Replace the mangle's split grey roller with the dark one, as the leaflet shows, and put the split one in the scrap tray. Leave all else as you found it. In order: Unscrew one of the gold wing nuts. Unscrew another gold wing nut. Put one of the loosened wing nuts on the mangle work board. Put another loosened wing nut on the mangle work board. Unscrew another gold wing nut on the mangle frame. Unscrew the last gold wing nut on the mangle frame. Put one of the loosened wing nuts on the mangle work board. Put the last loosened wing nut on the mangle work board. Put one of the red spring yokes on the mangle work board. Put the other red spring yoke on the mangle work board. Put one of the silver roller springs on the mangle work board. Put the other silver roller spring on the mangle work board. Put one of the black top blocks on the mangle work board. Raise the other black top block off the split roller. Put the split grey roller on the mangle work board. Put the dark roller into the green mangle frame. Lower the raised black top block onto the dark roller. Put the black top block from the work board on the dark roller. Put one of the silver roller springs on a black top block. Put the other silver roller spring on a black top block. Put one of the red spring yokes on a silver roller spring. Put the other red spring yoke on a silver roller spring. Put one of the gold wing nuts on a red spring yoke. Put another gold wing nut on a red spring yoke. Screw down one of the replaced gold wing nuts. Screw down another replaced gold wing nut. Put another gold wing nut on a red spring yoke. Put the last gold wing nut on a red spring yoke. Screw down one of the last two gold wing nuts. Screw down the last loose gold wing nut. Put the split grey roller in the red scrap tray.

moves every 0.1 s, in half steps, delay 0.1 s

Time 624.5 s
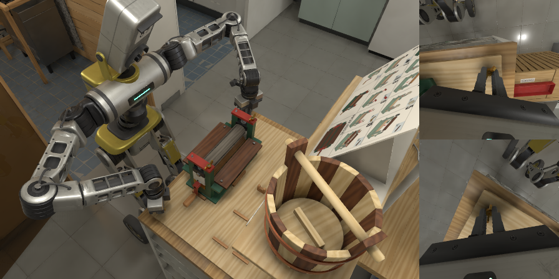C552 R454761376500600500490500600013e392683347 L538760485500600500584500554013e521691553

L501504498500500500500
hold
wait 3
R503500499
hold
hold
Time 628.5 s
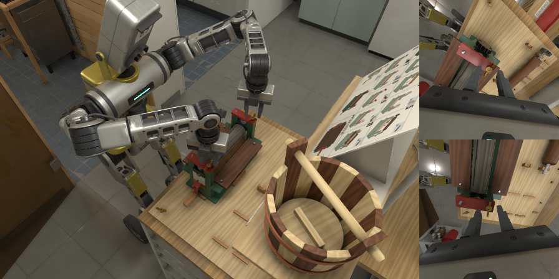C552 R498708389500600500597500475034e428651371 L536708439500600500597500475034e532664510

R500526500 L500526500499500502500
R500516500 L500516500
hold
hold
R499498502500500500466 L500500500500500500466
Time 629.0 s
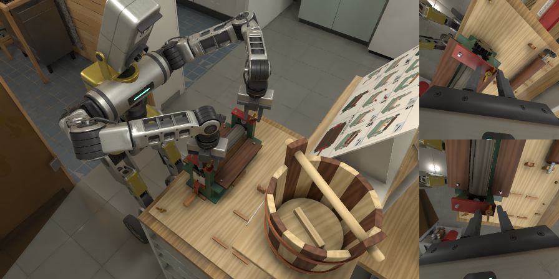C552 R498712389500600500597500475034e428653370 L536712439500600500597500475034e532666511

hold
R500500500
hold
R500500500499494502500 L500500500501494498500
R500500500499458502500 L500500500501458498500
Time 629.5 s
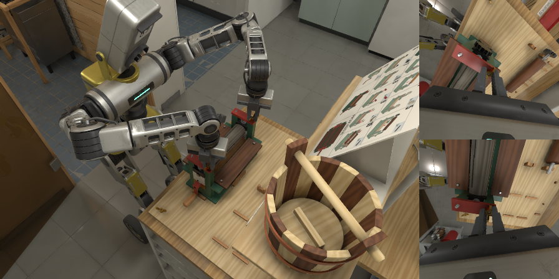C552 R498712389500600500597500477013e428653370 L536712439500600500597500476013e532666511

R500500500500420500500 L500500500500420500500
R500500500500404500500 L500498500500404500500
R500500500500402500500 L500498500500402500500e492482502
R500500500500402500500 L503498499500402500500
R500500500500408500500 L503498499500406500500
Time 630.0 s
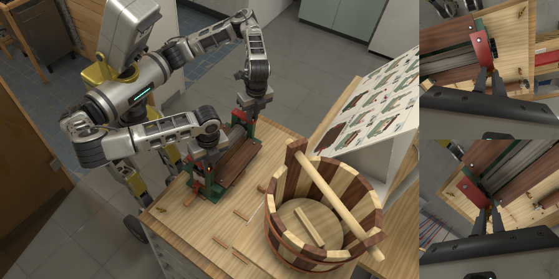C552 R498712389500600500586500551013e429657368 L536712439499600500587500550013e531663511

R500500500500434500500e502506497 L503498499499432497500
R500500500500462500500 L504498500499462497500
R500500500500484500500 L503498502501484498500
hold
hold
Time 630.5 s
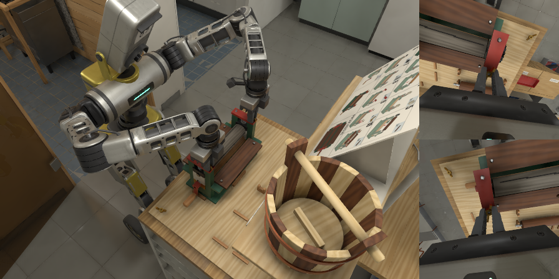C552 R498712389500600500557500582013e429659366 L536712439500600500557500582013e530661511

L500500500500500500500
hold
hold
hold
R500500500500500500511 L500500500500500500511
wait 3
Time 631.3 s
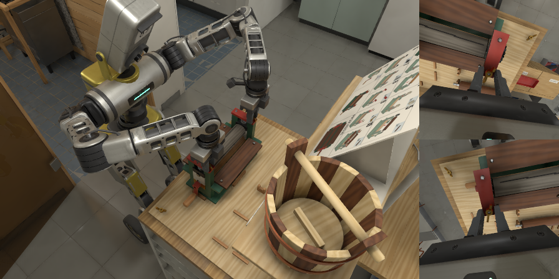C552 R498712389500600500557500582024e429659366 L536712439500600500557500582024e530661511

hold
R500492500 L502492501
R498482499 L502482501
R499478502 L502476501
R498476499500500500476 L498476499500502500476
R483484489500504500500 L483484489500512500500
R465496477500508500500 L465496477500526500500
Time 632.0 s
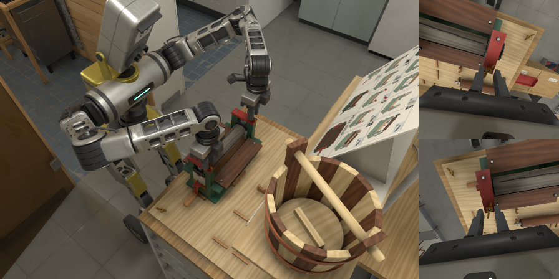C552 R497707389500600500557500582007e427657366 L535707439500600500558501581000e530659510

R470510480500510500500 L468510479501534498500
R489518491500512500500 L489520491500534500500
R518516490499512502500 L520516491499534502500
R540506483501512503500 L541506484500534500500
R549502494502512501500 L549500494500534500500
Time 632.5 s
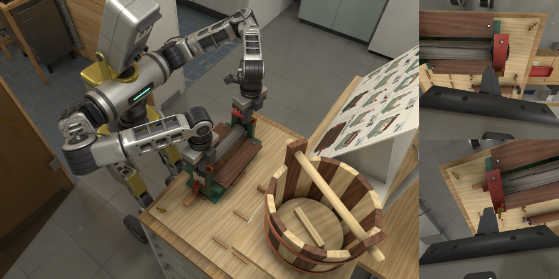C552 R495709384500600500565500576000e427659365 L534710434500600500581500559000e531662505

R547500516500512500500 L547500519500534500500
R532498540498512499500 L534500543498534499500
R515500555499512497500 L511502557500534500500e500506552
R485498550501510498500 L478500548501534498500
R460498536500512500500 L453498532501534498500
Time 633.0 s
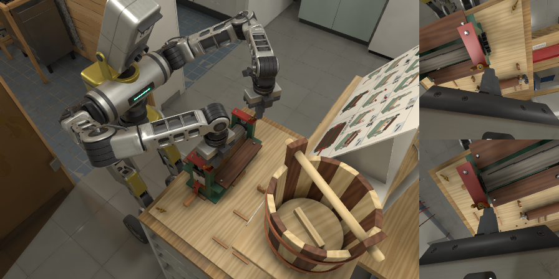C552 R503710392500600500574500568000e433658370 L541710442500600500595501530000e532664514

R449498512500512500500 L447498501500534500500
R449498484500512500500 L452498474502534501500
R464500460502512501500 L473498454502534501500
R485500445502512501500e476500485 L498498444500534500500
R515500450499512502500 L528500454499536502500
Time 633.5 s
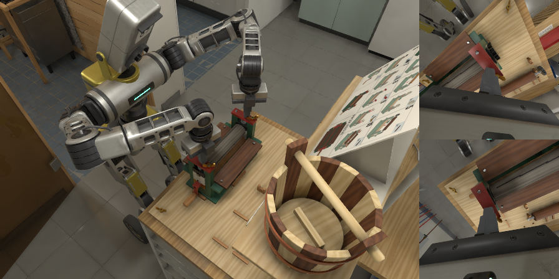C552 R492709391500600500580500560000e425656365 L531709440500600501600500501000e532664511

R538500463499512502500 L550500475499534502500
R551502488500512500500 L553502503498534499500
R552500515500512500500 L547502530498534499500
R534498539498512499500 L522500550500534500500
R515500555498510499500 L496500557500534500500
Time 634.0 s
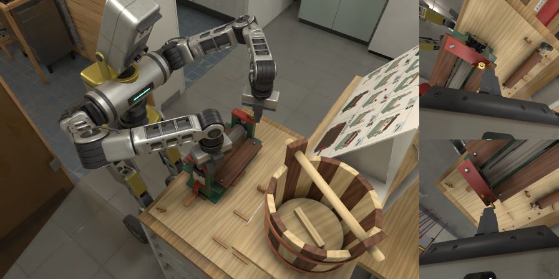C552 R501709384499600500587500550000e431658369 L541709436500600500595500467000e533666507

R486500551501510498500 L468498541500534500500e496500543
R462498540501512498500 L449498520501534498500
R449498512500512500500 L446498491503534499500
R448498485500512500500 L458498466502534501500
R463500462502512501500 L483500449499534502500
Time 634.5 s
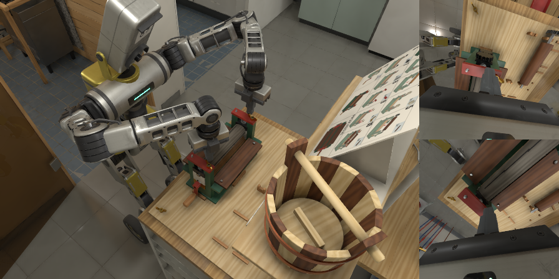C552 R497709395500600500592500540000e429654369 L533709444501600500579500439000e533667514

R484500447502512501500 L510500444499534502500
R514500449499512502500 L538500463500534500500
R538502460499512502500 L553500484500534500500
R549502487500512500500 L550500515500534500500
R551500514500512500500 L538500541498534499500
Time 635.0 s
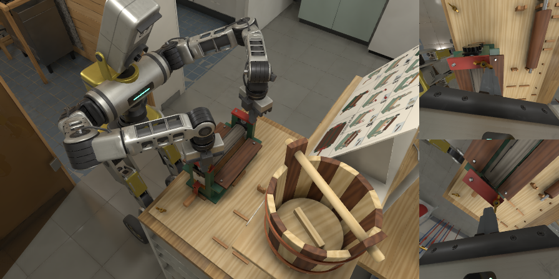C552 R497709383500600500596500528000e428656368 L538709434500600501552501414000e533668505

R538498537498512499500 L513502554500534500500
R518500552498510499500 L485502552500534500500e498502551
R489498550500510500500 L459500533500534500500
R463498543501512498500 L445498507500534500500
R451500513501512498500 L452498478502534501500
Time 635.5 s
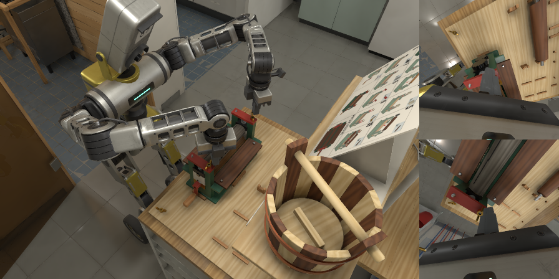C552 R502709392499600500598501519000e433655372 L537709444500600499525499403000e533669515

R448500485500512500500 L467498455502534501500
R462500463502512501500e460492481 L496498447500534500500
R485498450502512501500e474498485 L521500449500536500500
R511500450500512500500 L545500472500534500500
R534500458499512502500 L555500500500534500500
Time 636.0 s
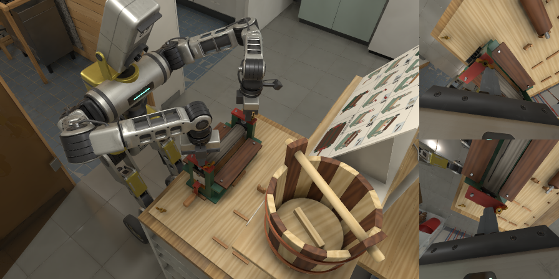C552 R492708389500600501600500508000e423652367 L533709435500600501491501400000e534669505

R550500485499512502500 L548500529498534499500
R553500513498512499500 L528502549498534499500
R539500535498512499500 L500500552500534500500
R518498550500512500500 L472498546500534500500
R504488538501510498500 L472488529500534500500
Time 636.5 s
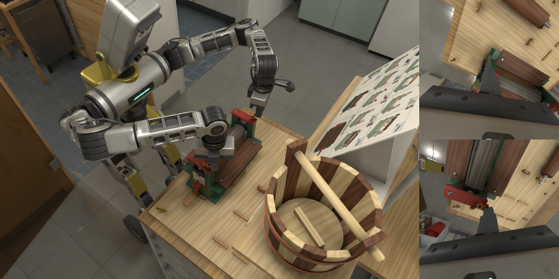C552 R503709388499600500600501494000e433654373 L540709443500600500456500410000e535672514

R498478518501510498500 L485478512502534501500
R482480495500512500500 L493480481502534501500
R463490481500512500534 L492490457500532500534e498484458
R466494483500508500500 L492496464500522500500
L497496486
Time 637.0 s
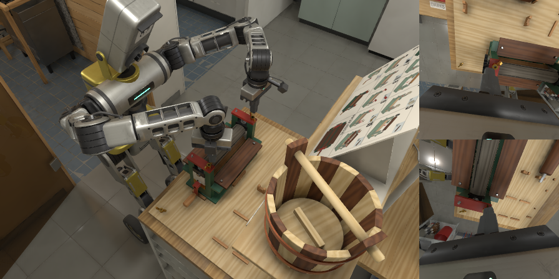C552 R498705389500600500599500484018e428651371 L536705440500600500431500428015e534670509

L503500499
L502502501500500500500
hold
hold
hold
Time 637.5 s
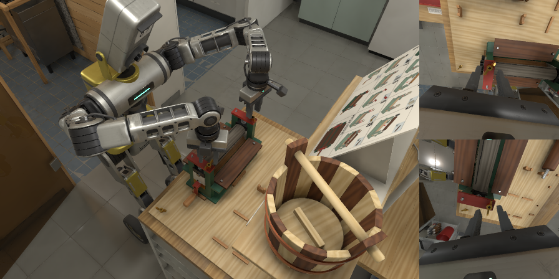C552 R498704389500600500599500484034e428651371 L536705439500600500429500429034e534670508

R501514498500510500500 L502512501500508500500
R501526498500516500500 L500526500500514500500
R500530500500512500500 L500530500500510500500
R500528500 L500526500
R500518500 L500514500
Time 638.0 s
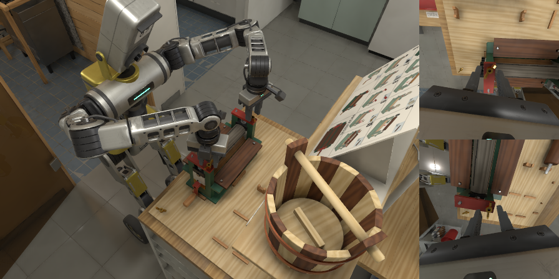C552 R498710389500600500597500476034e428652370 L536710439500600500425500434034e535672509

L500504500
hold
R500500500500500500466 L500500500500500500466
hold
hold
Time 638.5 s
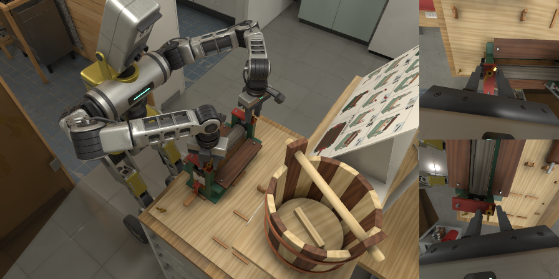C552 R498711389500600500597500476017e428653370 L536711439500600500425500434023e535673509

hold
R500500500500492500500 L502500501500492500500
R500500500500454500500 L502500501501454498500
R500500500500414500500 L502500501501412498500
R500500500500396500500 L502500501500394500500e495486504
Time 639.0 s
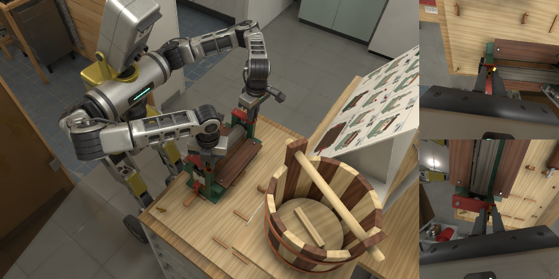C552 R498711389500600500600500491013e429654370 L536711439500600500435500424013e535672509

R500500500500392500500 L502500501500392500500
R500500500500392500500 L503500502500390500500
R500500500500392500500e503514492 L503500502500390500500
R500500500500390500500 L502500504501390498500
R500500500500390500500 L502500504501390498500e493484503
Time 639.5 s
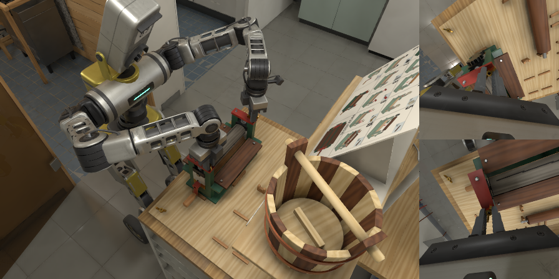C552 R498711389500600500561500580013e430659366 L536711439500600500530500405013e534670510

R500500500500392500500 L502500504502390501500
R498500499500392500500 L502500504502390501500
R498500499500392500500 L502500504501390498500e494484501
R498498499500392500500 L502500504503390499500
R498498499498392499500 L501500506503390499500
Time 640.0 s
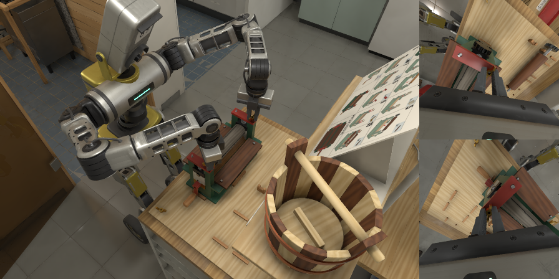C552 R498711389500600500462500592013e431665364 L536711438500600499597500477013e533666510

R500498500498392499500 L501500503501390498500e492482502
R501498498499392502500e503508499 L501500503501390498500
R501498498500392500500 L501500503502390501500
R501498498498392499500 L501500503502392501500
R501498498498396499500 L501500503500398500500
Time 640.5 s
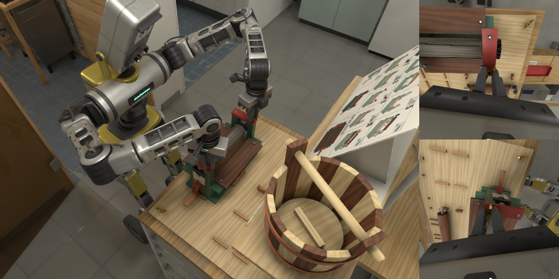C552 R498711389500600500401500515013e432668363 L536711439500600499569501572013e531662511

R500500500500426500500 L501500503500424500500
R500500500500458500500 L501500503502456501500e494488498
R500496500500482500500 L499498502503482499500
R500494500 L499494502501494498500
hold
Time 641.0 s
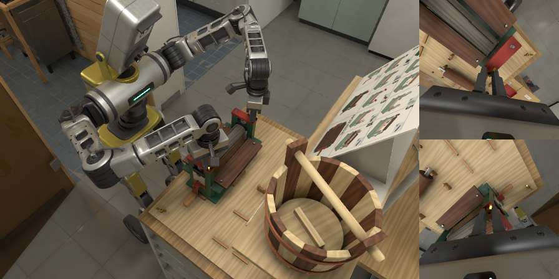C552 R498710389500600500410500457013e432671363 L536711439500600500517500598013e529659511

R500498500
hold
hold
R500486500 L501486503
R495476497 L502476508500504500500
R470494483500496500500 L510494533500516500500
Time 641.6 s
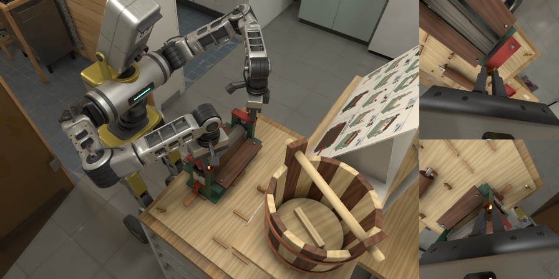C552 R498709389500600500410500457013e432670363 L536709439500600500517500599013e529659511

R446524465500494500500 L519524560500532500500
R435550458500492500500 L523550572502554501500
R433568459499490502500e430534457 L523568575502572501500
R438578460499488502500e428534463 L523578572500582500500
R440582461500488500500 L521582566500584500500
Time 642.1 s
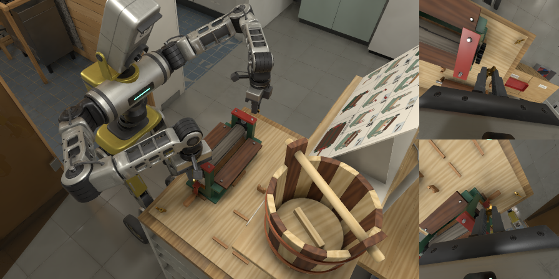C552 R484717380500600500413500452013e418675354 L541717454500600500554500584013e531667526

R443586463500488500500 L521586564500584500500
R448588466500488500500 L520588558500584500500
R455592471500488500500 L517592551500582500500e487538542
R461594475500488500500 L514594545500578500500
R471592482500490500500 L510590533500564500500
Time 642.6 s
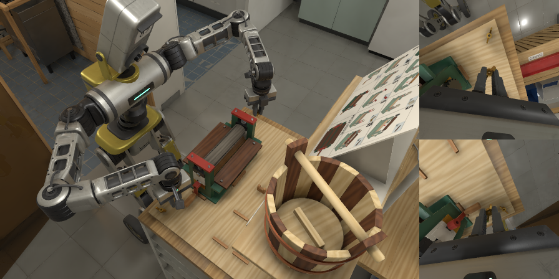C552 R468744370501600500420500441013e398690347 L547744472500600500599500513013e528683543

R482582488500494500500 L506582520500544500500
R492558495 L503558509500522500500
R497534498 L501534503500508500500
R500516500 L500516500
hold
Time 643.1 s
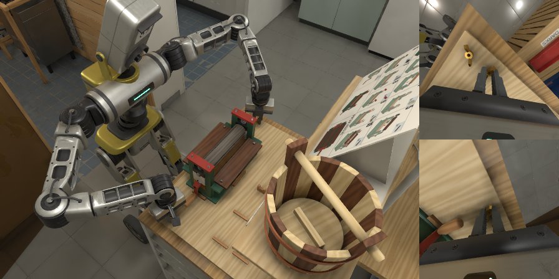C552 R464760368500600500422500437013e396696347 L548760476499600500599501485013e528687543

hold
R501500498500498500521 L500502500500498500521
hold
L500500500500500500500
L503500499
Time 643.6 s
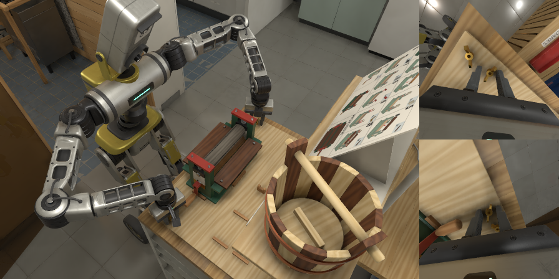C552 R464761368501600500423501437034e396696347 L548761477500600500599500485034e528688543

R500496500 L503498499
R500484500 L501484498
R502466501e501480498 L498462499
R501442503e502470501 L497436498500508500500e496494507
R504420505500498500507 L496418495500522500507e495480504
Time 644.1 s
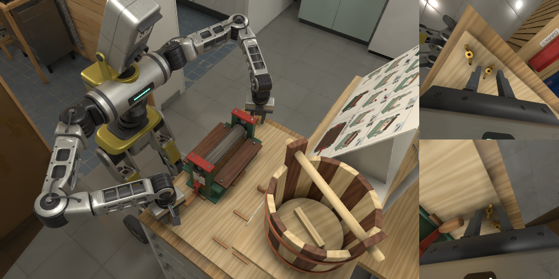C552 R465756368501600500422500437034e396692347 L548755476500600500599500484034e527686544

R511408512499496502500 L493408486500546500500e499468494
R519404519499492502500 L487404475500572500500e504466483
R528406527500490500500 L481408466502590501500
R533410533500490500500 L477414459502598501500
R540416538502488501500 L472418451500602500500
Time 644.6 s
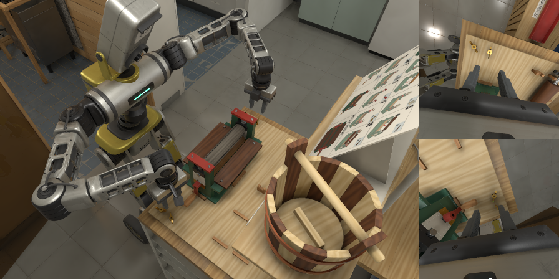C552 R469732372500600500426500433041e401684348 L545732471500600500578500437041e528679541

R547422545502488501500 L469424444500602500500e511458450
R552430553500488500500 L464430438500602500500e509456442
R555438555500488500500 L462438433500602500500e508460436
R557450556500488500500 L461452432500600500500e507468433
R555466555500490500500 L461468435499592502500e506478435
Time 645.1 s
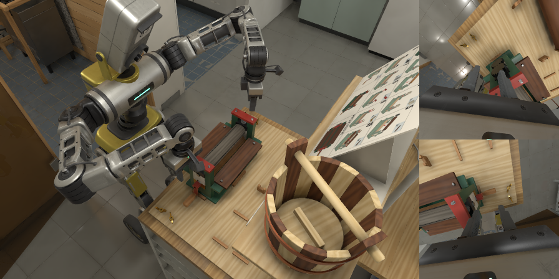C552 R483710386500600500435500424041e422671357 L535710453501600500481500402041e531667522

R541492540500492500500 L472492451499568502500
R524510522 L485510471500542500500
R511512509501498498500 L493510488500520500500
L497504498500506500500
hold
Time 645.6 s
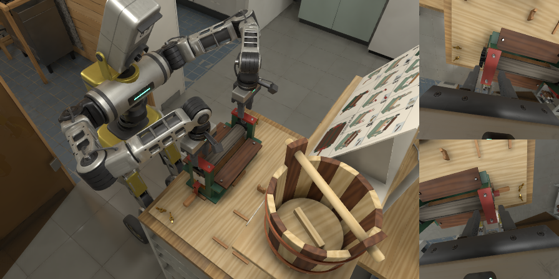C552 R491709394500600500439500421041e429670361 L529709444500600500439500421041e532666515

hold
hold
R500512500 L501510498
R499522502 L498520499500502500500
R500526500 L498524499
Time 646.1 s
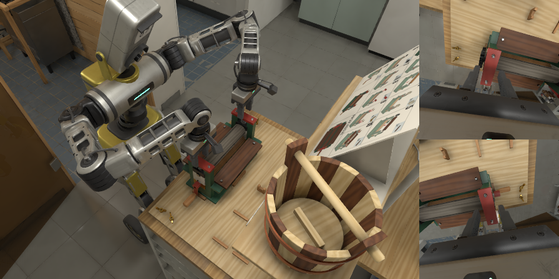C552 R491711394500600500439500421041e429671361 L529711444500600500439500421041e532666515

R500522500 L500522500
R500514500
L500504500
hold
R500500500500502500460 L500500500500500500460
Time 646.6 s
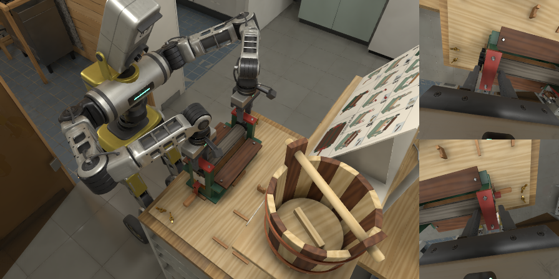C552 R491715394500600500439500421041e429673360 L529714444500600500439500421041e533668515

hold
hold
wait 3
R500486500e498486503 L500488500
R500472500 L502472501
R499448497 L502448501
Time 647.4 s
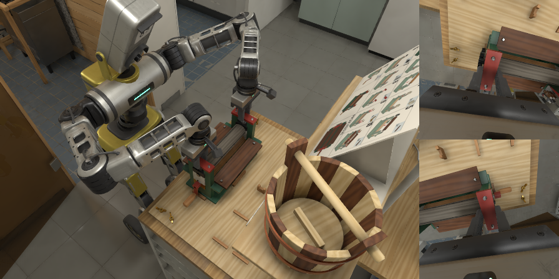C552 R491714394500600500438500421028e429672360 L529713444500600500439500421027e533668515

R499438490e494460513 L509436501
R501478462e483474501 L538478508
R505532434e476510482 L565534514
R507568426 L573568512
R505578434 L566578512e508530513
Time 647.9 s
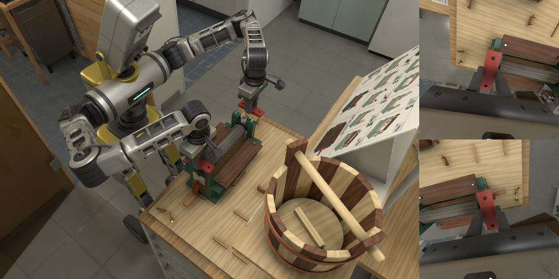C552 R492710384500600501438500421028e425670358 L539710446500600500439500421027e533669517

R502582442498498499500 L556582513
R502586449 L550586511
R502592456 L544590509
R502594461 L538592508
R502594468 L530594505
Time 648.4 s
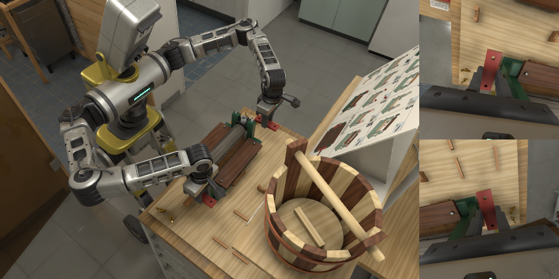C552 R493735369500600500439500421028e422683354 L554734449500600500438500421027e536680518

R502594475 L523596505
R501588484 L514588504e505528492
R500574493 L508574503e504520491
R499552497 L503550499
R500530500 L500530500
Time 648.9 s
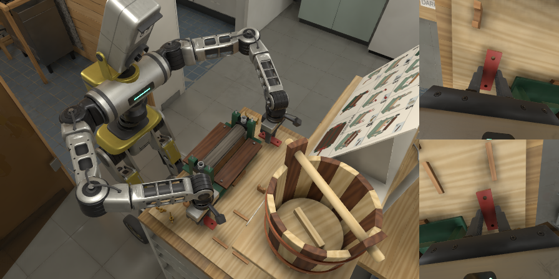C552 R493759364500600500439500421028e422694353 L559758450500600500439500421027e537687516

R500512500 L500512500
hold
hold
R500500500500500500514 L498500499500502500514
hold
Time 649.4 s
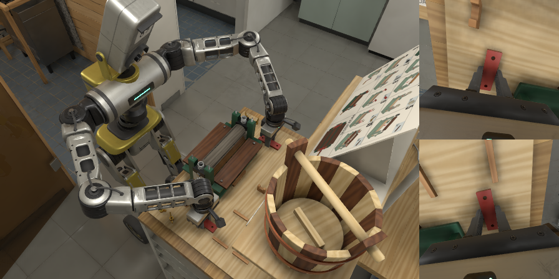C552 R493761364500600500439500421028e422695353 L559761450500600500438500421029e537688516

hold
L499500502
R499498502 L499498502
R499484502 L502484501
R500466500 L500466500
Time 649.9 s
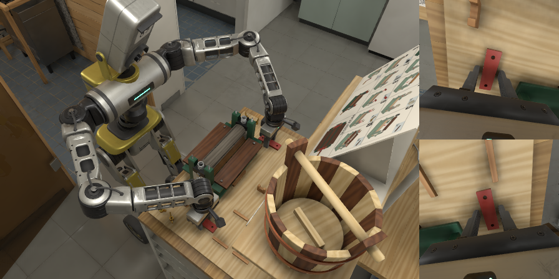C552 R493761365500600500439500421042e422695353 L559760450500600500438500422041e537688516

R500440500 L498440499
R500416504500500500494 L496418500500498500493
R500404512 L489404498
R498400518 L483400496
R498400525 L476400496e492458502
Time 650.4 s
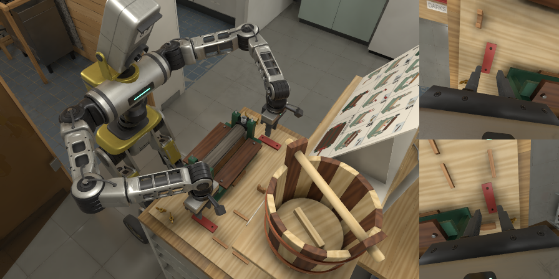C552 R493737367500600500439500421036e421684353 L556737449500600500439500421034e536680519

R498402532 L468402494e491454496
R499406542 L459406490
R498412551 L450412489
R496420562 L438422489
R495434571 L429436488
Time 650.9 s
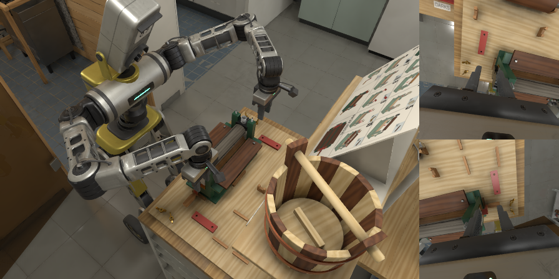C552 R492712379500600500439500421036e425672358 L544712447500600500439500421034e533669517

R495470578 L426470485
R495504573 L429504485
R498526547 L454524490
R501530517 L482530495
R501520503 L497522498e501502503
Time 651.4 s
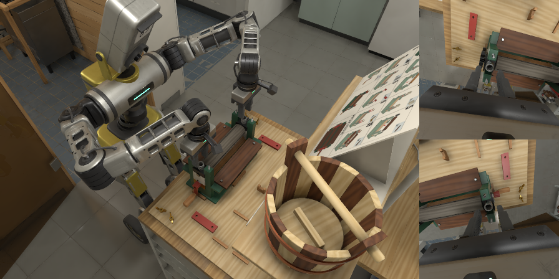C552 R491711394500600500439500421036e429669361 L529711444501600500438501421034e533667515

hold
R500502500
hold
hold
hold
hold
